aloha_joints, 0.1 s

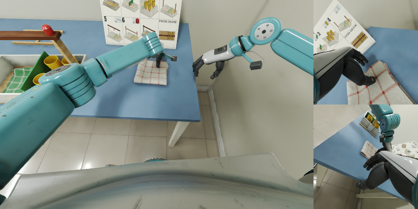R joints 66 59 -61 101 96 -63 -37, 492 -240 82, 0 0 -100, 35 94 0, 51, tips 15 14 125, 21 79 126, 4 79 125. L joints 75 -3 -78 55 26 -57 57, 654 -57 27, 14 -2 -99, -97 19 -14, 52, tips 15 -13 124, 21 -80 126, 4 -80 126. Torso joints 272. Base. Camera 147 -5 488, 47 -4 -88, -8 -100 0
[1.311, -0.051, -1.360, 0.956, 0.461, -1.002, 0.994, 0.54, 0.015, -0.013, 0.124, 0.021, -0.080, 0.126, 0.004, -0.080, 0.126, 1.155, 1.037, -1.056, 1.760, 1.675, -1.100, -0.652, 0.53, 0.015, 0.014, 0.125, 0.021, 0.079, 0.126, 0.004, 0.079, 0.125, 0.272, 0.000, 0.000, 0.000]

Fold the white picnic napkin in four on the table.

[1.364, -0.004, -1.410, 1.045, 0.518, -1.042, 1.034, 0.53, 0.016, -0.014, 0.124, 0.021, -0.081, 0.126, 0.004, -0.080, 0.126, 1.156, 1.037, -1.056, 1.761, 1.675, -1.100, -0.651, 0.52, 0.015, 0.014, 0.125, 0.021, 0.079, 0.125, 0.004, 0.079, 0.125, 0.272, 0.000, 0.000, 0.000]
